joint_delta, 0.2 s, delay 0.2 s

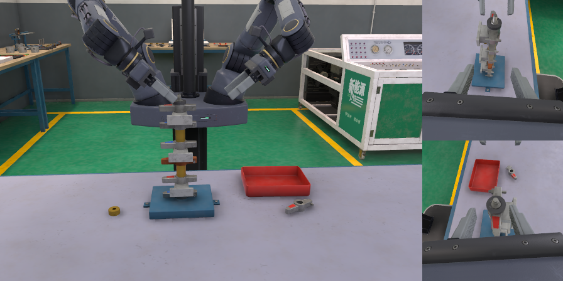R joints 7 48 20 65 13 74 84, 568 -53 330, -13 72 -68, 98 18 0, 55. L joints 3 39 -2 74 33 72 75, 565 113 338, 2 -77 -64, -100 -3 0, 62. Torso joints 498. Base. Camera 1557 -2 548, -94 6 -33, 6 100 0

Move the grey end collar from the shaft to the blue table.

R506479505581545380530500
